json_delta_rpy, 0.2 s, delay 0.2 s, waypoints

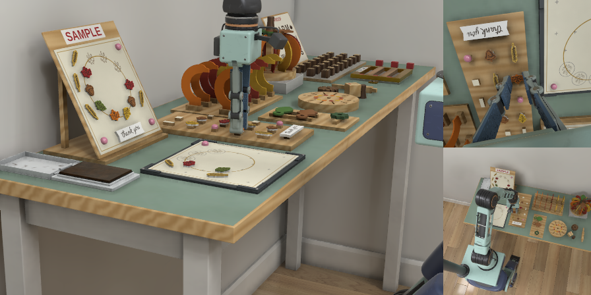R 489 -62 42, 0 0 -100, -17 99 0, 25. Base. Camera -104 1221 401, 42 -86 -28, -90 -45 2

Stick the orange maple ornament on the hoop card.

{"arm": {"position": {"x": -1.4, "y": 3.3, "z": 5.0}, "rotation": {"roll": 0.0, "pitch": 0.4, "yaw": 0.2}, "grip": 0.14}, "base": {"forward": -0.7, "left": -0.2, "turn_left": 0.0}}
